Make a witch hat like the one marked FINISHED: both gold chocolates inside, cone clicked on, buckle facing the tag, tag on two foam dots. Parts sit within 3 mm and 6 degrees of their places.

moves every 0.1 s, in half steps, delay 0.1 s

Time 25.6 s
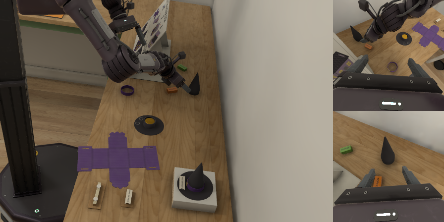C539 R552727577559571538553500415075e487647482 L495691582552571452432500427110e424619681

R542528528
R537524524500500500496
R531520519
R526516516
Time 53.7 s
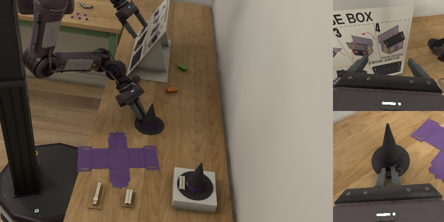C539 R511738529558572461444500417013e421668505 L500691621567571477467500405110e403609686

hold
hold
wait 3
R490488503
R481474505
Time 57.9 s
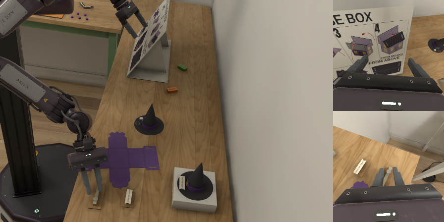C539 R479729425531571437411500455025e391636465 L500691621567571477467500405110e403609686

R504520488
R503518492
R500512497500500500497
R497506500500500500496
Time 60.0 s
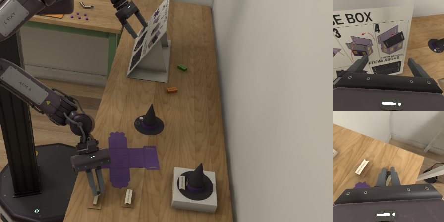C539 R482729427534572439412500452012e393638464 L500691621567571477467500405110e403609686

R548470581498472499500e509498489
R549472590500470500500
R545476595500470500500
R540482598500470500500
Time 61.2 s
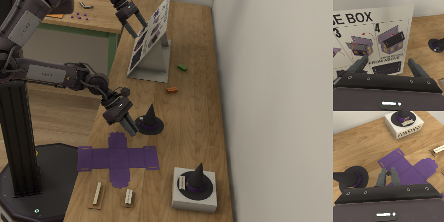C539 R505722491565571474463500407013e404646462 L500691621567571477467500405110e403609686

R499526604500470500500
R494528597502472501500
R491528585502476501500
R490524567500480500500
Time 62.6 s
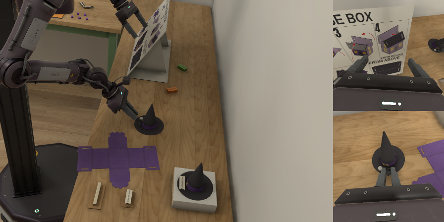C539 R504732523570572495493501400013e410655471 L500691621567571477467500405110e403609686

hold
R508508499
R516516500500498497500
R517520498
R515522497500500500500
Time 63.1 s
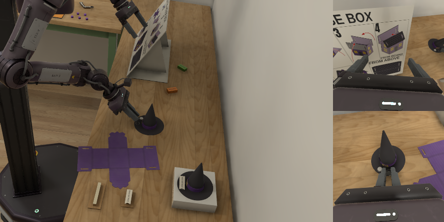C539 R505734523570571496493500400013e411656472 L500691621567571477467500405110e403609686

R507518498
R501512498
R498506499
R497502498500500500510
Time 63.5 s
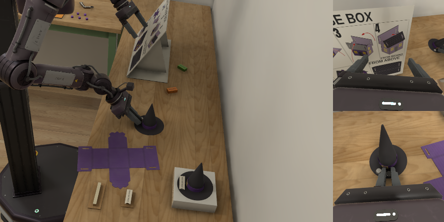C539 R508738522570571495493500400013e413657473 L500691621567571477467500405110e403609686

R497502498500500500508
hold
hold
hold
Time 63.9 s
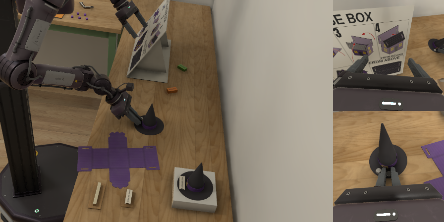C539 R508738522570571495493500400013e413657473 L500691621567571477467500405110e403609686

hold
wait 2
R488490498
R480476497
R484464488500502503500
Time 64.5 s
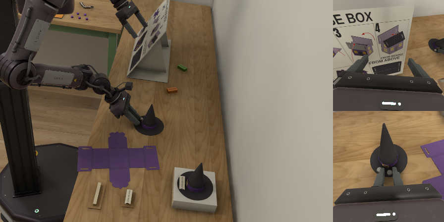C539 R506736522570571495493500400021e412657473 L500691621567571477467500406110e403609686

R494460475501506506540
R508454458501512511540
R516448441503516515540e493482477
R520446427503516518540e492478471
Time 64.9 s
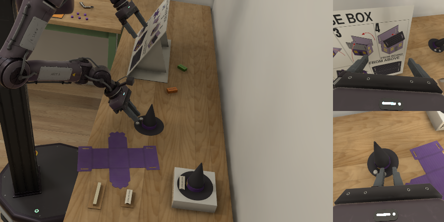C539 R506727516565576492487500401021e410653468 L500691621567571477467500405110e403609686

R518448420503516518540e490474471
R512456415503512518531e474470482
R504468411505508517500e454478509
R502482404503506512500e448494540
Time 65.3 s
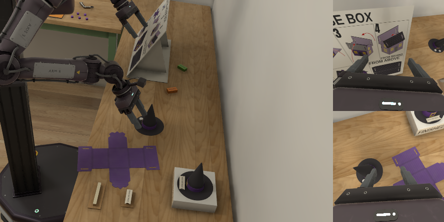C539 R510717498553584488477501403068e406647463 L500691621567571477467500406110e403609686

R500492400500502510500e462510551
R500504398501498508500e484514539
R503510400502494504500e502512517
R503514400502494501500e509504495
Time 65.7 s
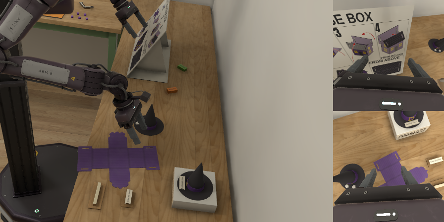C539 R510715479547587488475500403068e398648471 L500691621567571477467500405110e403609686

R500518400500494500500e513498480
R494520401500492497500e508490473
R486522405499490494500e503484474
R481524408498488493500e499480476
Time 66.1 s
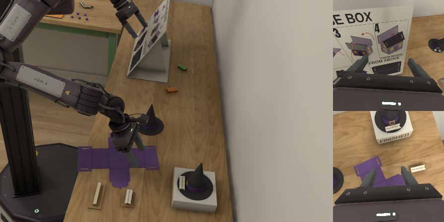C539 R510720454548587491481501402068e400647468 L500691621567571477467500406110e403609686

R477526410497488490500e499482479
R475524419497490490500e498486483
R475522432499490492500e501488486
R479518450498492493500
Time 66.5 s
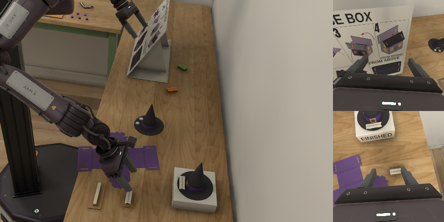C539 R505726436554584495490500401068e399643463 L500691621567571477467500406110e403609686

R485512468499494494500
R492506484
R497500495
hold
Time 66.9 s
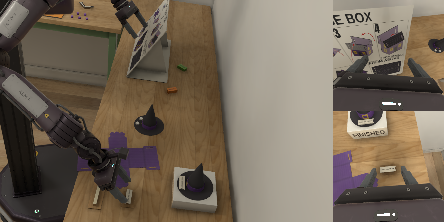C539 R502728429557582497493501400068e400642461 L500691621567571477467500405110e403609686

hold
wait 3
R498498503
hold
hold
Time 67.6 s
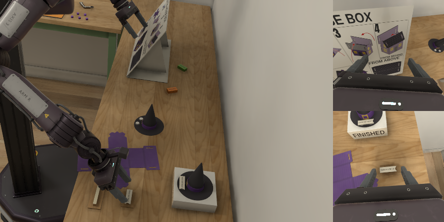C539 R502728429557582497493500400068e400642462 L500691621567571477467500406110e403609686

hold
R504508501
R513518500498498499500
R516522500
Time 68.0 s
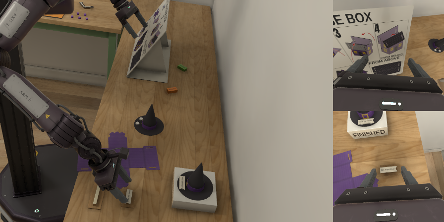C539 R503729430557582496493500400068e401642461 L500691621567571477467500405110e403609686

R513524500500498500500
R507520501500498500500
R503512500500498500497
R500506500500500500496
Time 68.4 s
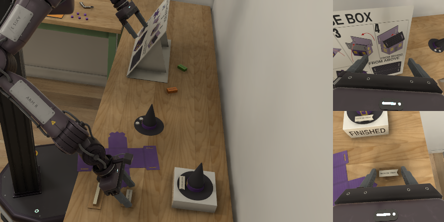C539 R506735430557582497495500400068e405644461 L500691621567571477467500405110e403609686

hold
R497500500500500500497
R497500500
R497500500500500500497
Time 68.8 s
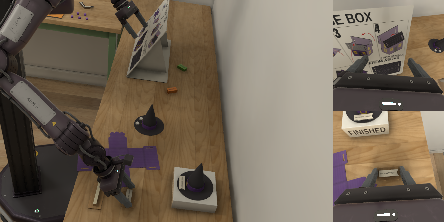C539 R506735429557582497495500400061e405645460 L500691621567571477467500405110e403609686

hold
R499498502498500499497
hold
R497498500500500500497
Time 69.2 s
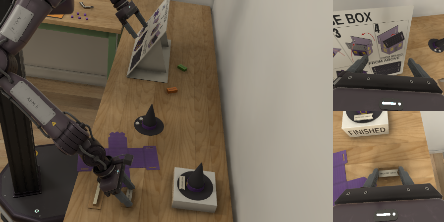C539 R506735430557582497495499400056e405645461 L500691621567571477467500405110e403609686

hold
hold
R498484506500502500496
R500466516502502501508
R504454539500504503500e480498512
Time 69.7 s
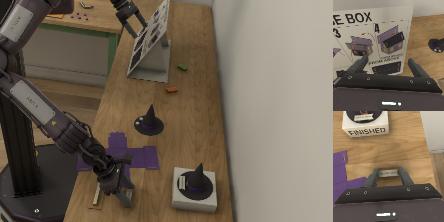C539 R506734430557582497495500400055e404644461 L500691621567571477467500405110e403609686

R507450562501508506500e478502521
R509448579501510508500e480504522
R510450590501510508500
R509456594501510508500
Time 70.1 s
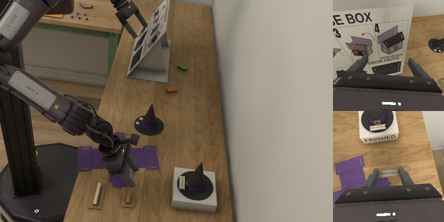C539 R508725440554584495490500400055e400644464 L500690621567571477467500405110e403609686

R507464597501508508500
R506478602501504508500e504520521
R502492604502502507500e507522523
R498504606501502506500e505516519
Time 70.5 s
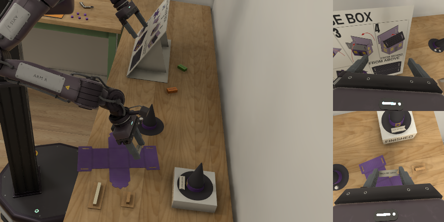C539 R510716464547588491484499401055e399647469 L500691621567571477467500405110e403609686

R493514605502500504500
R487522602502502501500
R481528600500506500500
R474530594500510497500e557488435
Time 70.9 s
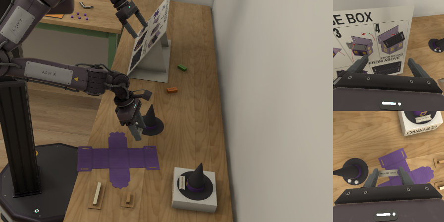C539 R509719487544589492482500402056e400649470 L500691621567571477467500405110e403609686

R470532589499512494500e581498437
R472536583499514494500
R479534581498516493500
R492530578496518489500e579562552
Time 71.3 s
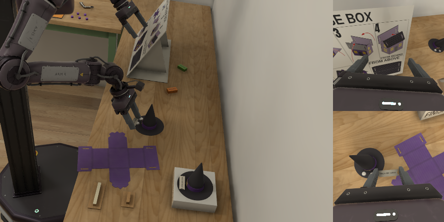C539 R504726508546588487474500404056e416649459 L500691621567571477467500405110e403609686

R503528574494518488500e558566582
R507520565496514489500
R511510544497510490500
R507506523498506493500
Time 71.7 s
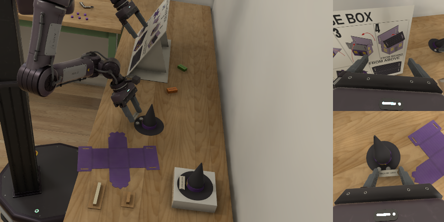C539 R504732524551583478462499407056e429662474 L500691621567571477467500405110e403609686

R502502507
hold
hold
hold
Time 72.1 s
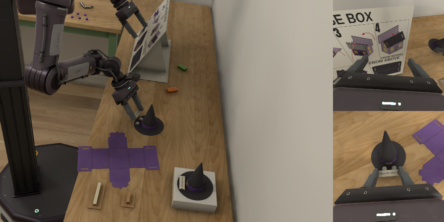C539 R505733527553581476460499408056e431664479 L500691621567571477467500405110e403609686

hold
hold
R499500494
hold
hold
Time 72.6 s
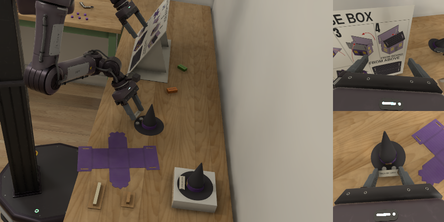C539 R505733527553581476460499408056e431664478 L500691621567571477467500405110e403609686

R501500498
R507506495
R513514493502500501500
R515518491
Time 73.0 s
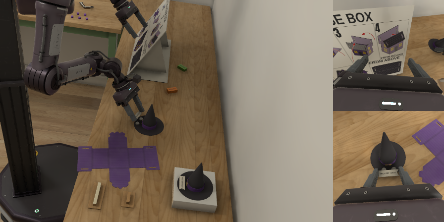C539 R507734526553582476460499408056e431664478 L500691621567571477467500405110e403609686

R512518492502498501500
R507516495
R500512497
R497506498
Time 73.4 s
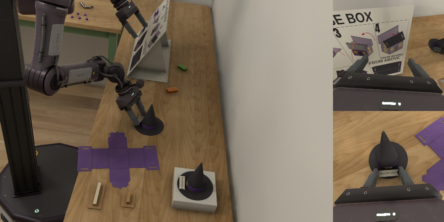C539 R509738525552582477461499408056e431664477 L500691621567571477467500406110e403609686

R498502499500500500510
R498502499500500500508
hold
hold
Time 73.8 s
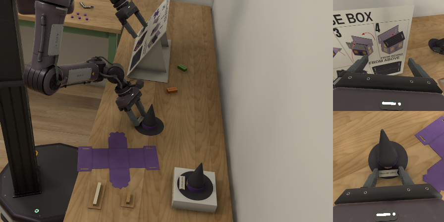C539 R509738525553582477460500408057e431664478 L500691621567571477467500405110e403609686

hold
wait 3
R498494499
R498488499
R500486500
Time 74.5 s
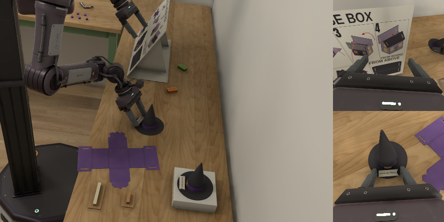C539 R509737525552582477461500408063e431664477 L500691621567571477467500405110e403609686

R498488499
R498492499
hold
hold
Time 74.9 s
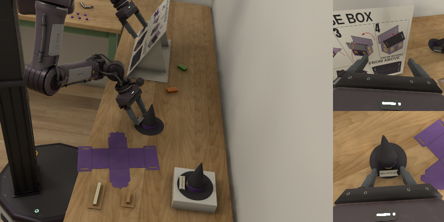C539 R509735525552582477461500408063e431664477 L500691621567571477467500405110e403609686

R498498499500500500461
hold
hold
hold
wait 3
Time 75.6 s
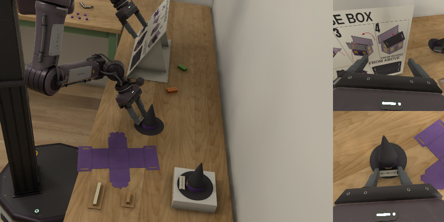C539 R509735525552582477461500408043e431664477 L500691621567571477467500405110e403609686

hold
R500500497
R500506497
R498510499
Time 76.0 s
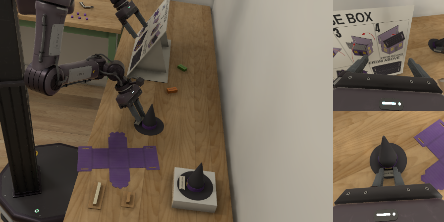C539 R509735525552582477461500408024e431664477 L500691621567571477467500405110e403609686

R497510500
R498508499
hold
R500504497
